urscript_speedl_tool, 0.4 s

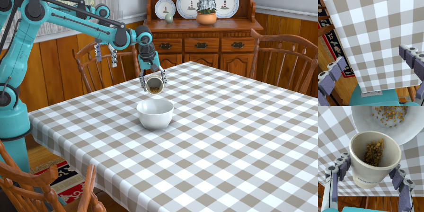R -35 625 1601, 15 95 27, -98 17 -5, 74. L -273 589 1815, 0 100 0, 67 0 -75, 116. Camera 775, -1 41 91, 100 3 0

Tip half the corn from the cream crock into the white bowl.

speedl(in_tool([0.003, -0.021, -0.028, -0.07, 0.68, -0.17]), a=5) # right
rq_move(112) # right
speedl(in_tool([0.000, 0.000, 0.000, 0.00, 0.00, 0.00]), a=5) # left
rq_move(0) # left
